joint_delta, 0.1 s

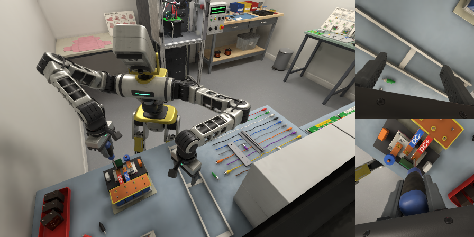R joints 136 14 -124 90 -44 77 148, 433 -54 235, 0 0 -100, 100 -5 0, 29. L joints 105 54 -95 99 -80 96 7, 450 260 168, 0 0 -100, -62 -79 0, 86. Torso joints 391. Base. Camera 795 281 807, -72 -10 -69, -15 99 0

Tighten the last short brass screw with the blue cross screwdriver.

R489507522494485517414471
